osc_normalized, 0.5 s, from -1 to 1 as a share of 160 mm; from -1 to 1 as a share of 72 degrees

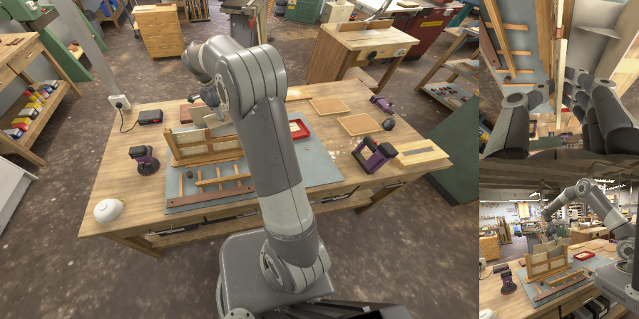R 686 100 298, 11 -22 -97, 99 4 11, 8, tips 0 -18 176, 30 13 179, 0 13 178, -30 13 178. Base. Head -11 53. Camera 13 143 847, 59 -11 -80, -19 -98 0

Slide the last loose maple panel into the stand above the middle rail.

[0.004, -0.032, -0.090, 0.068, 0.000, 0.000, 1.00, 0.000, 0.000, 0.000, 0.000, 0.000, 0.000, 0.000, 0.000, 0.000, 0.000, 0.000, 0.000, 0.000, 0.000, 0.000, 0.000, 0.000]
